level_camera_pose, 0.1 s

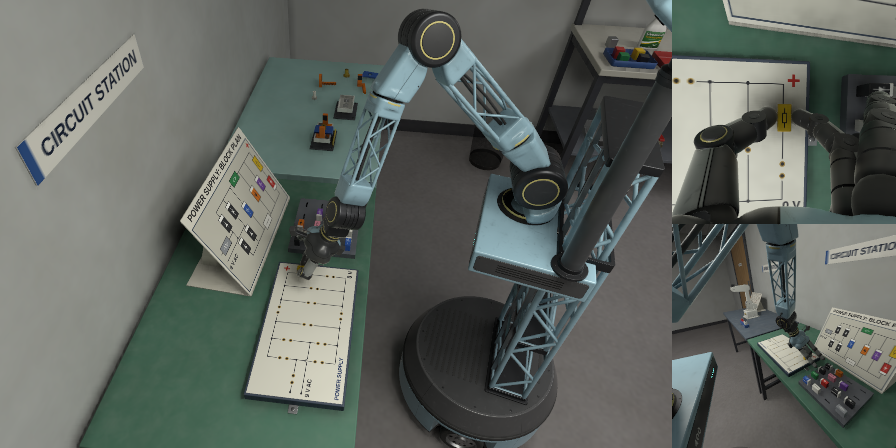R -74 1082 927, -42 90 12, 15 -6 99, 17, tips 0 -20 175, 30 106 172, 0 20 177, -30 104 173. Camera 1127, 2 70 72, 100 -2 0
R482771482458590512515494599017t500500500i500500500m500500500r500500500

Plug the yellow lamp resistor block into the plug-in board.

R483765484458590510512494599020t500497499i500502499m500502499r500504497
